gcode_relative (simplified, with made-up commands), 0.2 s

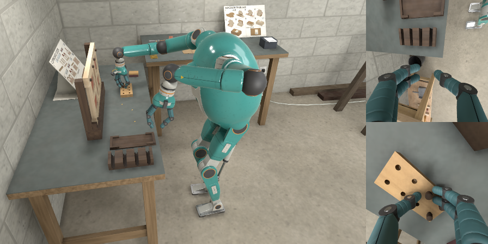R 537 -413 798, -3 0 -100, 72 -70 -2, 21, tips 0 -20 146, 12 19 146, -12 18 147. L 392 395 1021, 28 0 -96, -96 3 -28, 27, tips 0 23 146, 12 -22 147, -12 -22 147. Base. Camera 481 1363 1703, -16 -80 -57, -98 19 1

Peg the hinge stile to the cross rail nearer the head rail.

T1 G91 G1 X0.0 Y0.1 Z-0.8 A0.0 B0.0 C0.0 S10.9
T1 M100 (thumb) 0.0 6.1 -0.2
T1 M100 (index) 0.0 -4.4 0.9
T1 M100 (middle) 0.0 -5.0 -0.1
T2 G91 G1 X0.0 Y0.0 Z0.0 A0.0 B0.0 C0.0 S27.8
